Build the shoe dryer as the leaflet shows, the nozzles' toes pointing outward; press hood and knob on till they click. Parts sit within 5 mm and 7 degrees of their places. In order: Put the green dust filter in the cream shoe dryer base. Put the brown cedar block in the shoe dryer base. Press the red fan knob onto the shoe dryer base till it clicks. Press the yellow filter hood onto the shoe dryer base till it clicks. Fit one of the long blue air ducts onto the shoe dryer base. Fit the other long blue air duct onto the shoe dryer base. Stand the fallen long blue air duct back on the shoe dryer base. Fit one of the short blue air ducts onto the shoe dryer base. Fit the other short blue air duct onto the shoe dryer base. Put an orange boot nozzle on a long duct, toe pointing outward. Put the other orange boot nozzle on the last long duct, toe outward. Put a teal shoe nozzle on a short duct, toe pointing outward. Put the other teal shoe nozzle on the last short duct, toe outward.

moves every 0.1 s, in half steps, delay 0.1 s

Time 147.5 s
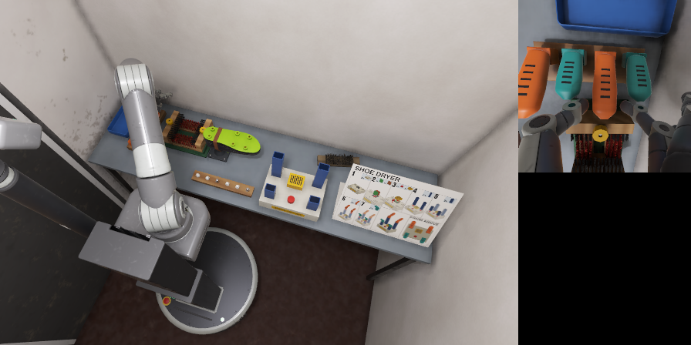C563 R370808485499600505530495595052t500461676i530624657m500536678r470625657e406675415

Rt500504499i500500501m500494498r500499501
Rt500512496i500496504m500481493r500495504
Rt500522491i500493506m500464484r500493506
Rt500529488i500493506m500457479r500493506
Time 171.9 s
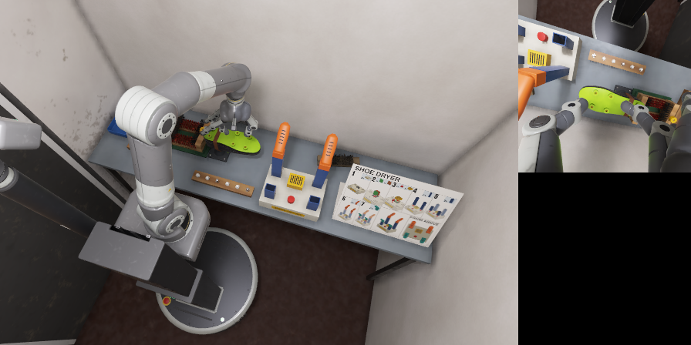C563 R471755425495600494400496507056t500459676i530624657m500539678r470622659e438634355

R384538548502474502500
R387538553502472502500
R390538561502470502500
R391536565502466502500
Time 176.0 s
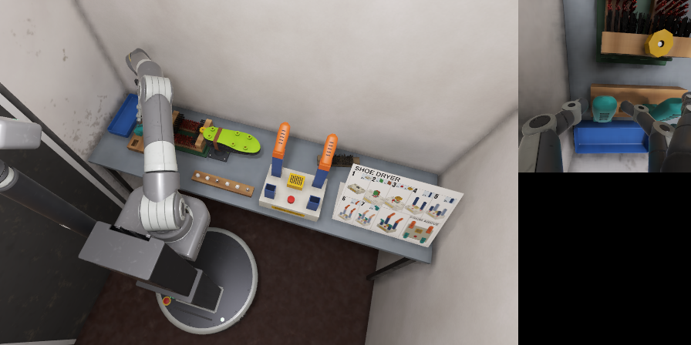C563 R368812503497600496470495405056t500459676i530624657m500539678r470622659e412700427

Rt500504500m500496500r500502498
Rt500512500m500488500
Rt500512500m500488500
Rt500504499m500495499
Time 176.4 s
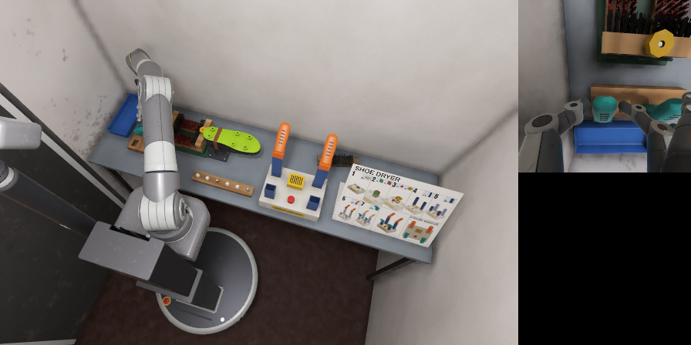C563 R368812503497600496470495405043t500465676i530624657m500532678r470621660e412700427

Rt500513496i500496504m500481494r500501499
Rt500523491i500493506m500465485r500497502
R500496500t500530488i500493506m500457479r500494505
R500476500i500492506r500493505
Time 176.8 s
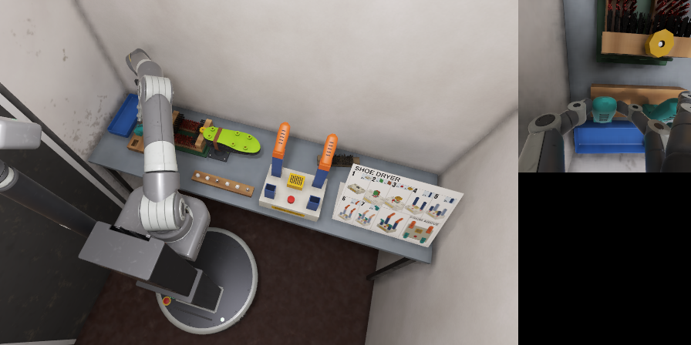C563 R368812503497600496470495405035t500469675i530620661m500528677r470617664e412700427

R502452498t500529489i500492506m500457480r500495504
R507426492500502500500i500492506r500496503
R513410483500506500500i500492505
R528406461498510500500i500492505m500457479
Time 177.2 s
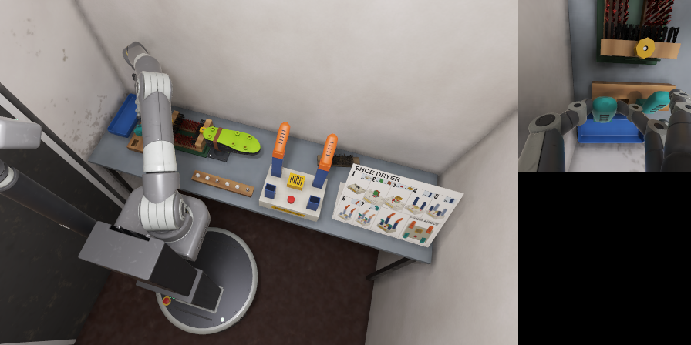C563 R369800502497600497469496405035t500470675i530611668m500528677r470609670e413694425

R546410439498516500500i500493504r500499500
R561426421498522500500i500493504
R566446408498524500500
R571464403498524498500i500495502r500495503
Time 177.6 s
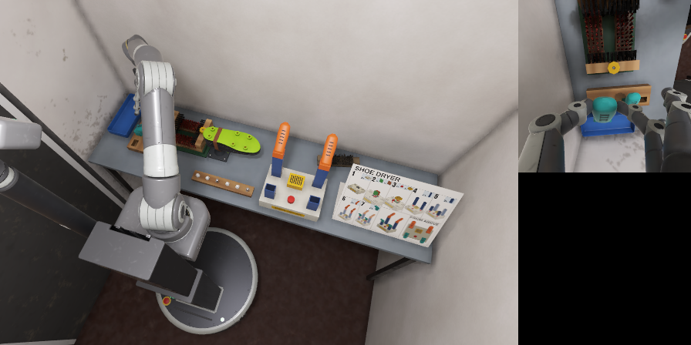C563 R380782488496600497457496410034t500470675i530602673m500528677r470607670e423672414

R574474400498526498500r500493504
R576480397496528501500i500497501
R578484397496528501500i500497501
R581486400498528500500i500497501r500497501
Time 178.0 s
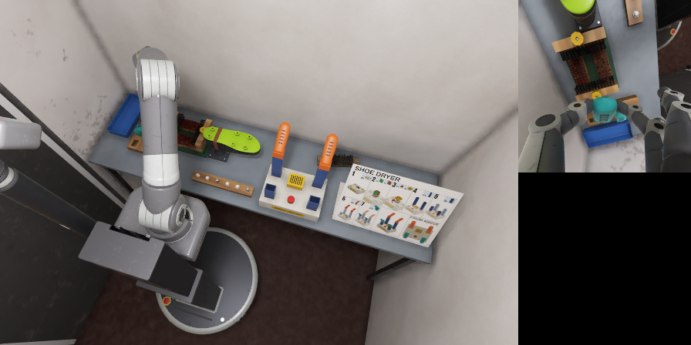C563 R396777466496600498439496421034t500470675i530597675m500528677r470601674e432653396

R581486400498528498500
R581486402496528499500r500497501
R581486404496528501500r500496501
R584484406498528500500
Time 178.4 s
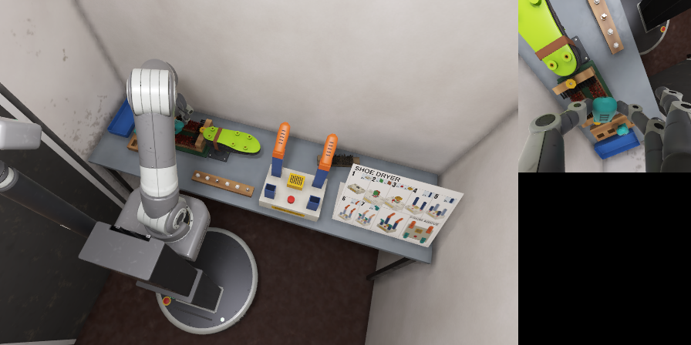C563 R414774444496600498424496435034t500470675i530595676m500528677r470597675e436641376

R588484407498528498500
R589484411498528498500
R590486415498530500500
R594484416498530500500
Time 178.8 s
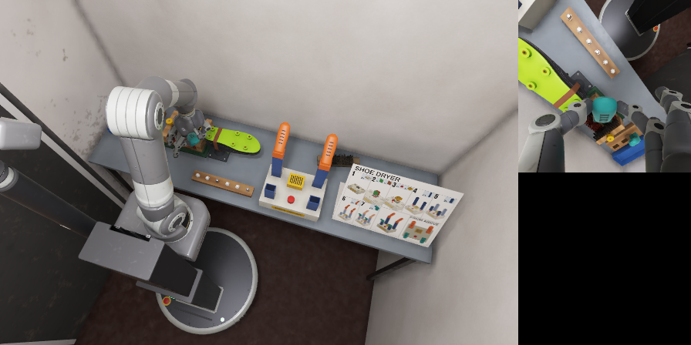C563 R433770424495600499412496453034t500470675i530595676m500528677r470594676e432633356

R597484417498530498500
R597484421498532498500
R600484425496532499500
R605484430496532499500
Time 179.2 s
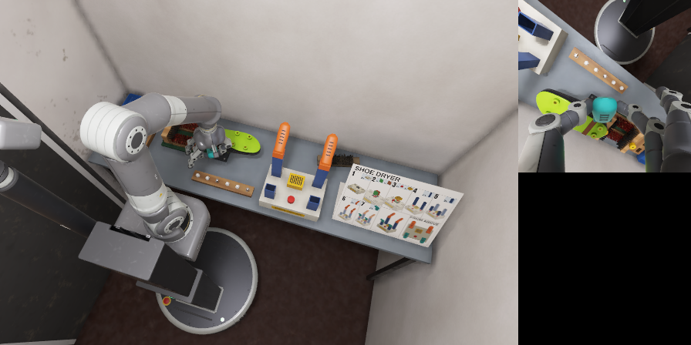C563 R454767406495600500403495476034t500470675i530595676m500528677r470594676e425631342

R608484431498532498500
R608484433498532498500
R609486435498532498500
R611492435498532498500
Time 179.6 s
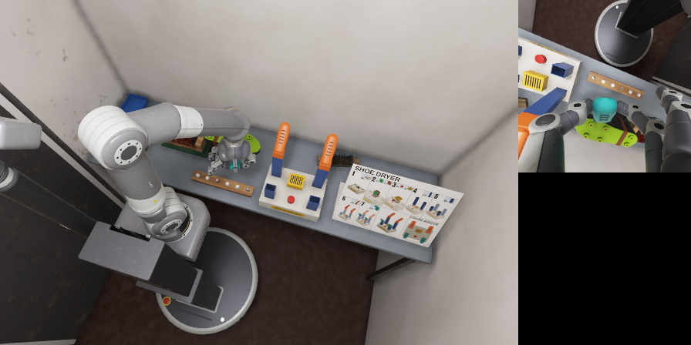C563 R477763391495600501400495500034t500470675i530595676m500528677r470594676e425630339

R611502435498532498500
R605520438498530498500
R593538447498526498500
R562550466498518498500
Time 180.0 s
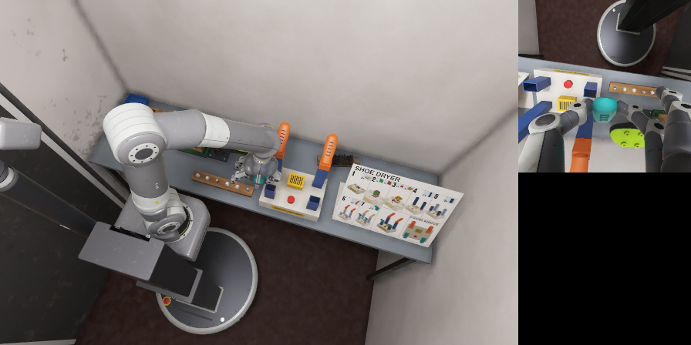C563 R499766377494600502403494523034t500470675i530595676m500528677r470594676e435631341

R530550485
R507532496499502496500
hold
R500500500
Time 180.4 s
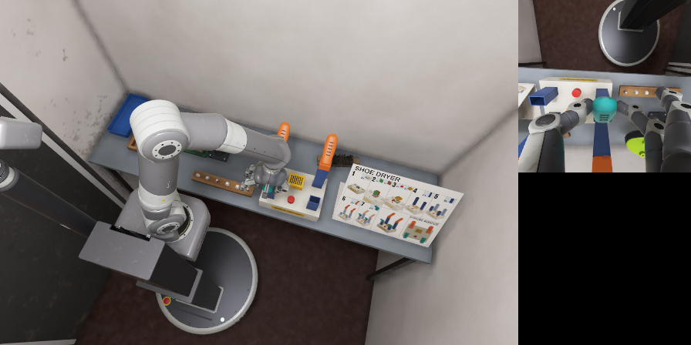C563 R505774374495600501405495529034t500470675i530595676m500528677r470594676e446634345

hold
hold
hold
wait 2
R500504498
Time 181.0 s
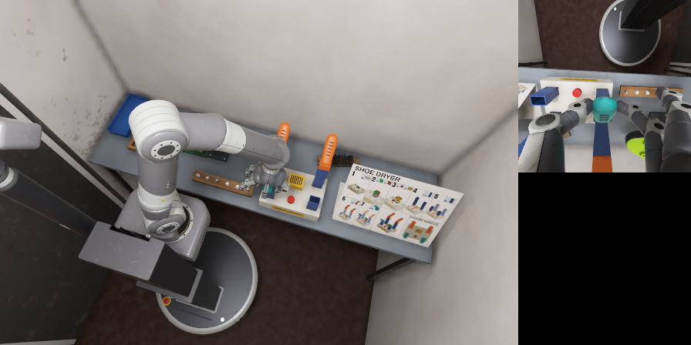C563 R505774374496600501404496529034t500470675i530595676m500528677r470594676e446634345

R498508498502500500500
R498510498
R500510500
R500512500
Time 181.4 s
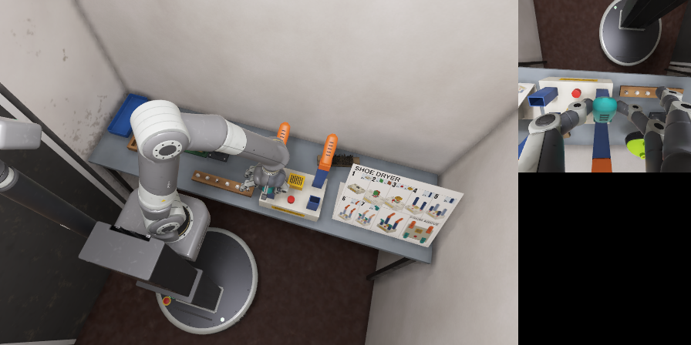C563 R505776373496600502404495529034t500470675i530595676m500528677r470594676e447634345

R500516500
R500518500
R500520498
R498520498502500500500
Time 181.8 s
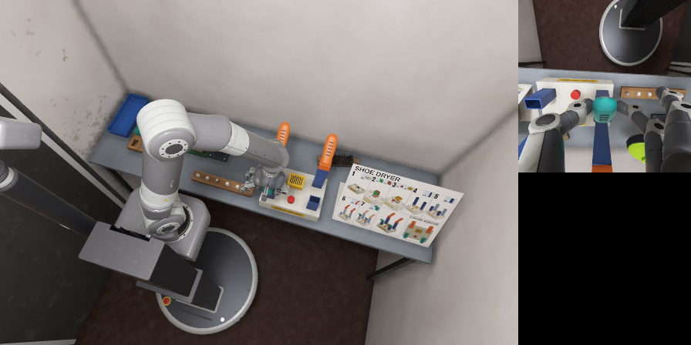C563 R505779374496600502404495529034t500470675i530595676m500528677r470594676e449635346

R500516498
R500508498502500500500
hold
hold
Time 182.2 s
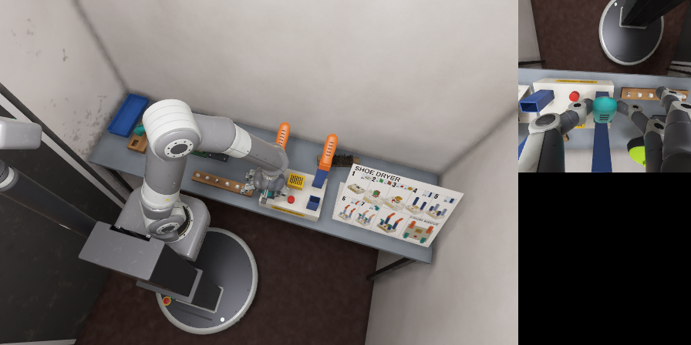C563 R505782373496600503404495529034t500470675i530595676m500528677r470594676e452636347

hold
hold
hold
R498500500
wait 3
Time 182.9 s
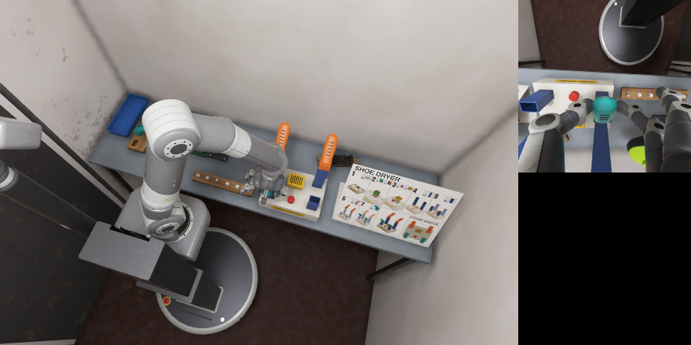C563 R505782373496600503404495529035t500470675i530595676m500528677r470594676e452635347

Rt500515495m500477492
R500498500t500499500m500499500
Rt500498500m500501500
Rt500498500m500502500
Rt500497500m500503500
Rt500494500i500509496m500506500r500509496
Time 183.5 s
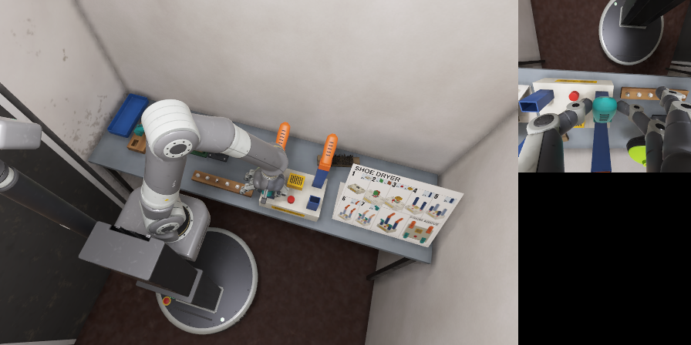C563 R505782373496600503404495529040t500467675i530595676m500531678r470594676e451635347

Rt500493500i500519490m500506500r500516492
Rt500495500i500520488r500521488
Ri500516489r500518488
Ri500512491r500513490
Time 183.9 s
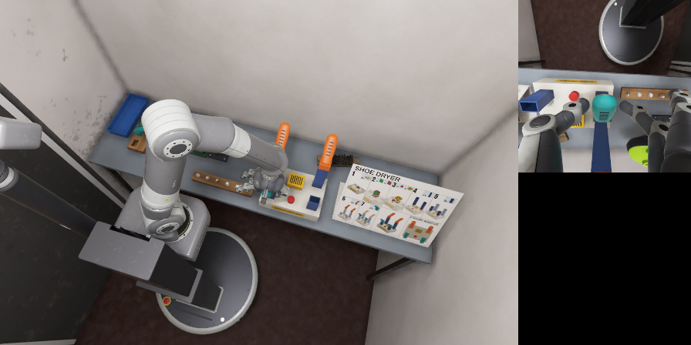C563 R505782373496600503404495529052t500461675i530613666m500537678r470613666e451635347

R500496500t500498500i500509493m500502500r500508493
R500476500t500498501r500505496
R500452502
R495440505500502500500r500501499
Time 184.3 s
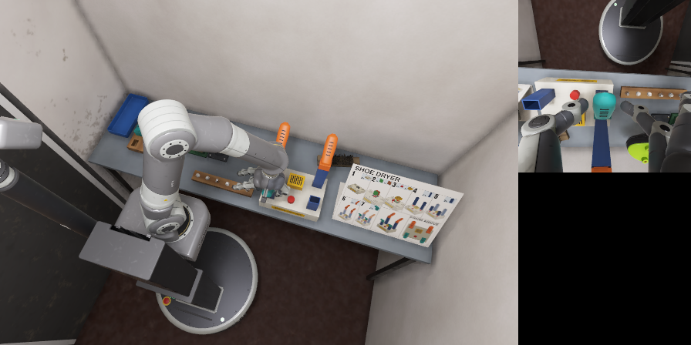C563 R505778373496600503404495529056t500459676i530623658m500538678r470624657e450635346

R485442514500504500500i500501499
R460462540500512500500
R434486566500522502500r500501499
R418506582502526502500
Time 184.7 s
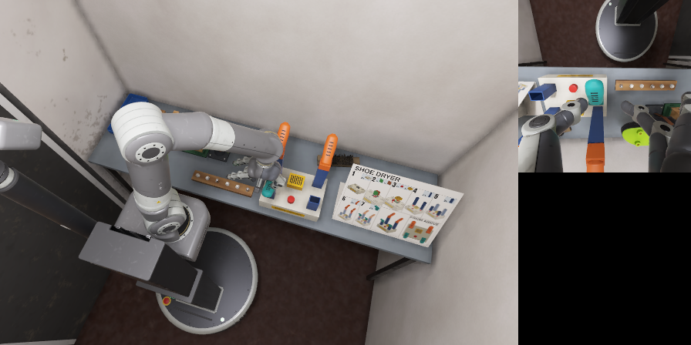C563 R498768379497600504407496536057t500459676i530624657m500539678r470624657e438632342

R411516587504528499500
R409520588504528499500
R407520590504528499500
R407520590504530499500
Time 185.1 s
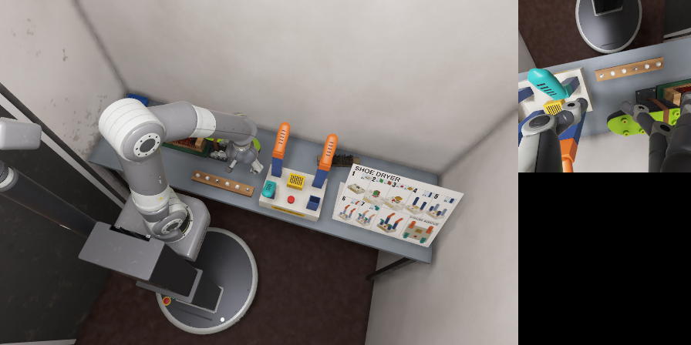C563 R479771399499600506417496555057t500459676i530624657m500539678r470624657e433631344

R407522588504530499500
R404522586504528499500
R402520585504528499500
R401520581504528499500
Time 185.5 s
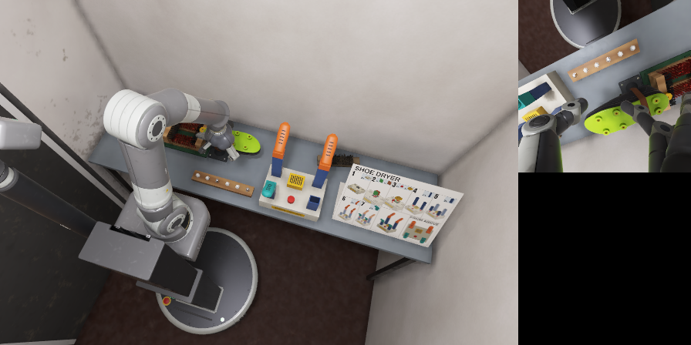C563 R459776418502600507431496573057t500459676i530624657m500539678r470624657e434632351

R402520577504528499500
R400520575504530499500
R395522574504530499500
R393522571504530499500
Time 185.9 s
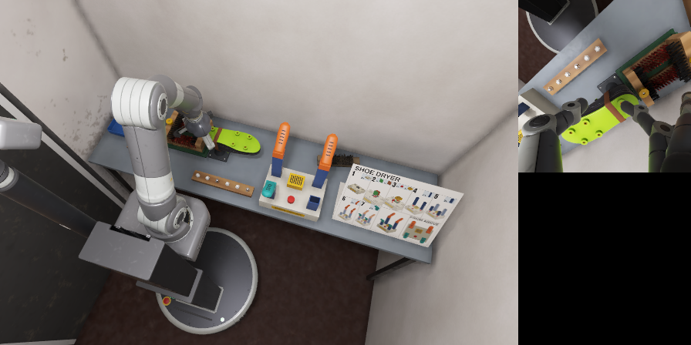C563 R437780435506600508450496586057t500459676i530624657m500539678r470624657e432635364

R390522569504530499500
R389522563503532497500
R388522559502532498500
R385520556502532498500
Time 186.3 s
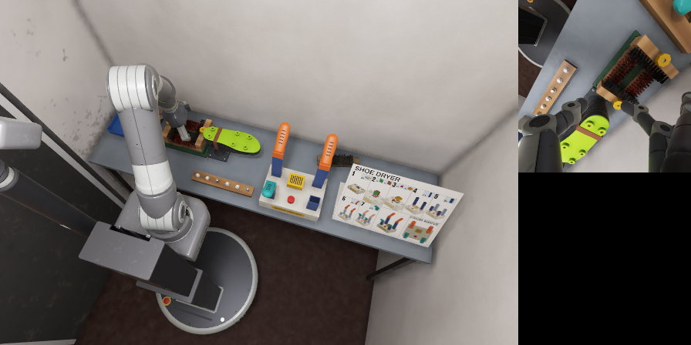C563 R413785449510599507472496596057t500459676i530624657m500539678r470624657e423641379

R382522552503532497500
R382522548503532497500e437546551
R381522546502532498500e437550549
R383522546502532498500
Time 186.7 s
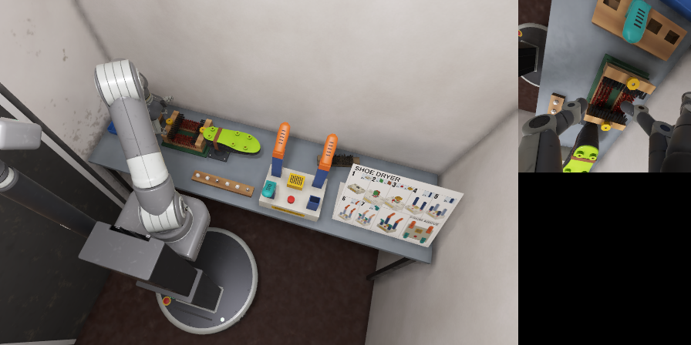C563 R387790461514599504497496600057t500459676i530624657m500539678r470624657e409651392

R381522545502530498500
R384528542502530498500
R392534540502528500500
R426542528502520500500
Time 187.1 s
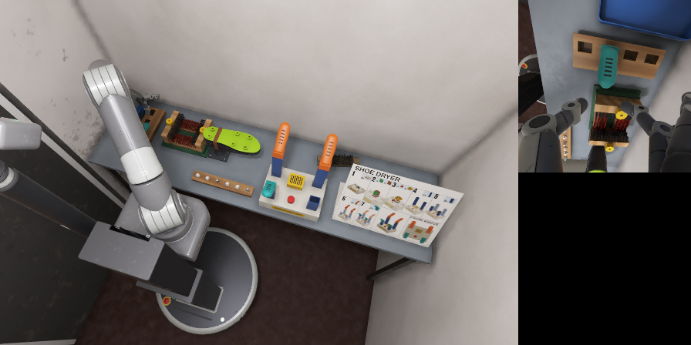C563 R361796471517599500521496598057t500459676i530624657m500539678r470624657e393665402

R462546514
R489532505502502502500
hold
hold
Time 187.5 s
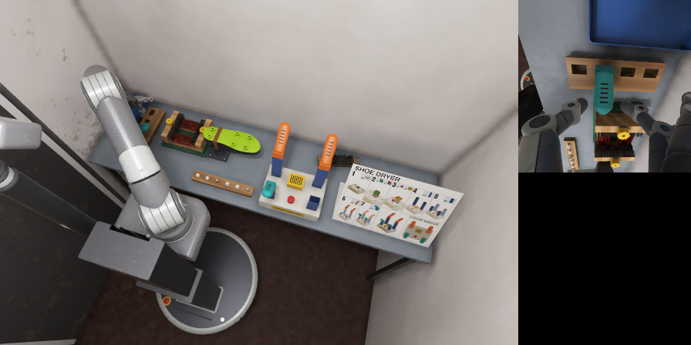C563 R353804474517599500528495596057t500459676i530625657m500539678r470624657e384676407

hold
hold
hold
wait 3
R502514500
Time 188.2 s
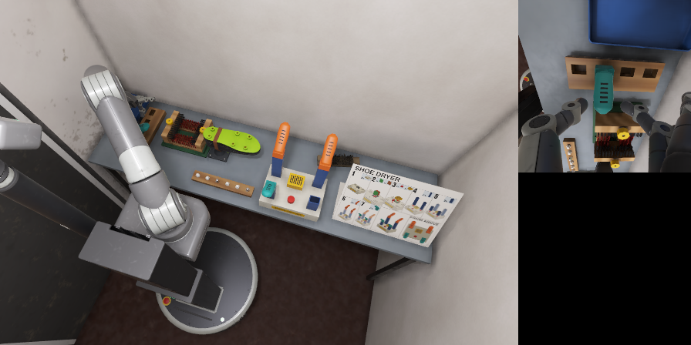C563 R353803474517599500528495596057t500459676i530625657m500539678r470624657e385675407

R502530500
R500538500
R500538500
R500536500
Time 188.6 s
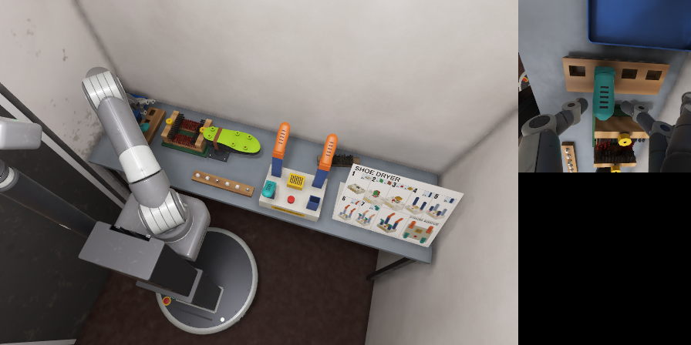C563 R353809474517599500528495596057t500459676i530625657m500539678r470624657e384679409

R500532500500500500500
R500518500
hold
R502500500
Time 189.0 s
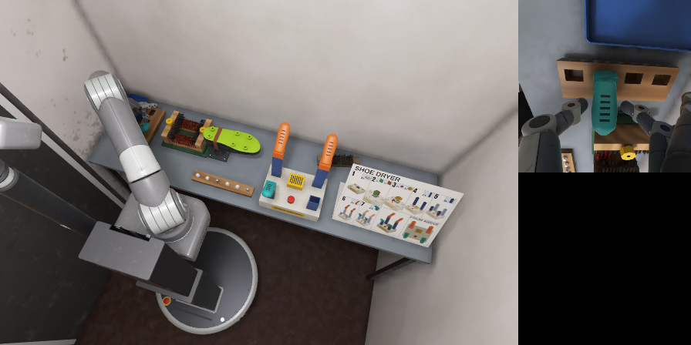C563 R353815474517599500528495596057t500459676i530625657m500539678r470624657e383683411

hold
hold
hold
Rt500509500m500492501
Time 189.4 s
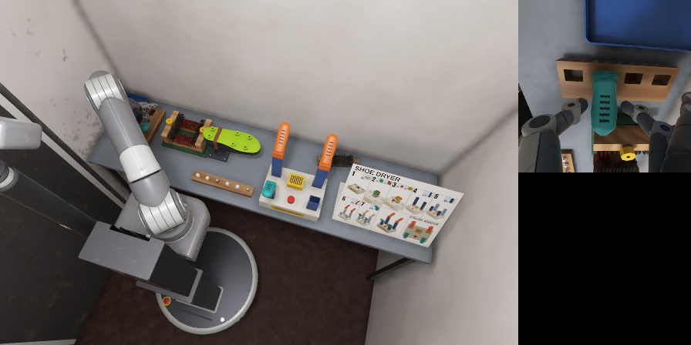C563 R354816474517599500528495596057t500459676i530625657m500539678r470624657e383683411

Rt500512500m500489501
Rt500512500m500488500
Rt500505499i500499501m500493498r500499501
Rt500514495i500495505m500477492r500495504
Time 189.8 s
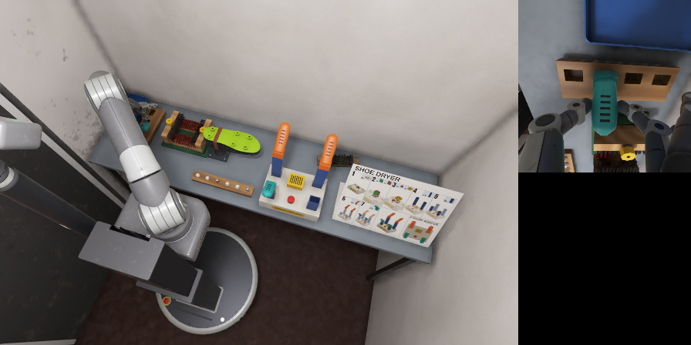C563 R354815474517599500528495596040t500467677i530625657m500531679r470624657e383683411

Rt500525490i500493506m500462483r500493506
R500486500t500530488i500493506m500457479r500492506
R500464500t500530488i500492506m500455478r500492506
R502438500i500492506r500492506
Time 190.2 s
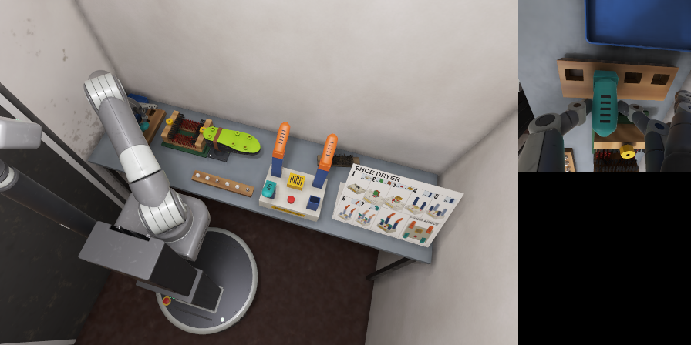C563 R354813474517599500528495596037t500469675i530617663m500529678r470617663e383682410

R505414497500502500500i500492506r500492505
R516400490498504500500i500492505r500492505
R533390483498508500500i500494504r500492505
R553394472500512498500r500492505
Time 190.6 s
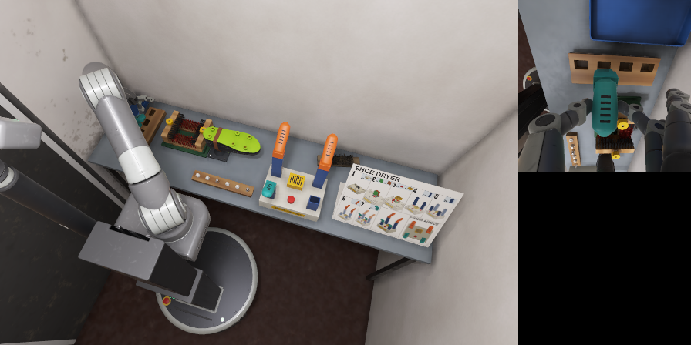C563 R356794472516599500530495595037t500469675i530607671m500529678r470607670e387671405

R571406462500516498500i500496502r500492504
R586424453498520498500i500497501r500492504
R595440448498522498500
R604456442498524498500i500496502r500496502
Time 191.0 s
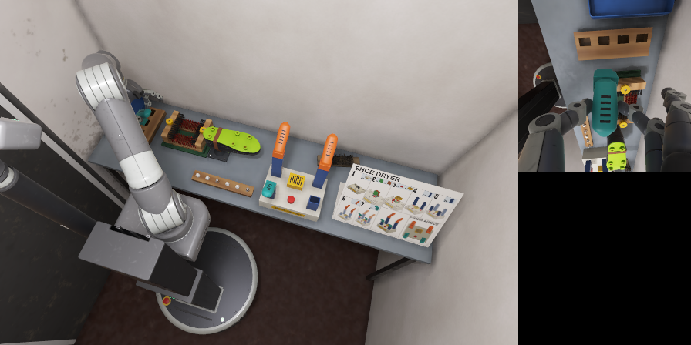C563 R372775463516599498542495591037t500469675i530603673m500529678r470598675e397654393

R610468439498526498500i500494503
R612478441498526500500
R612482441498526498500
R612482441498526498500i500497501
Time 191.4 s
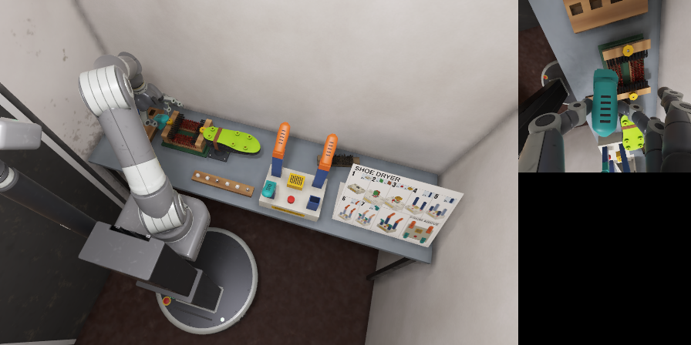C563 R396768450515599495558495581037t500469675i530597675m500529678r470595676e408643379

R611482439498526498500
R611482439498526498500
R612482441498524498500
R612482441498524498500
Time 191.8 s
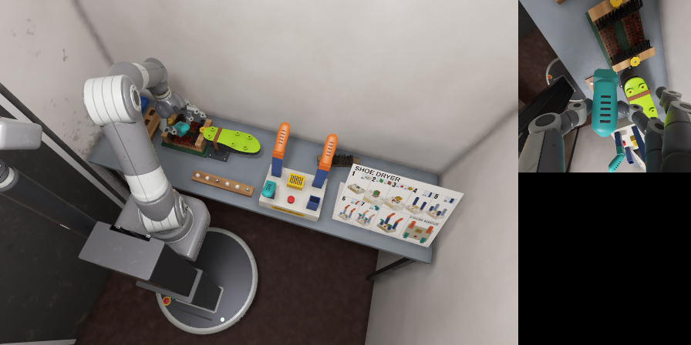C563 R420764437514599492573495568037t500469675i530595676m500529678r470595676e417636367

R610484439498526498500
R610484439498526498500
R612482441498526498500
R612482441498526498500
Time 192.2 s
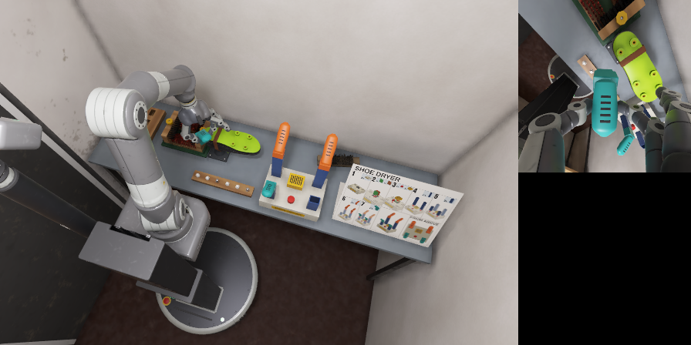C563 R444761424512599489585496553037t500469675i530595676m500529678r470595676e423633355

R612482441500524498500
R610482441500524498500
R610482441498526498500
R612482441498526498500
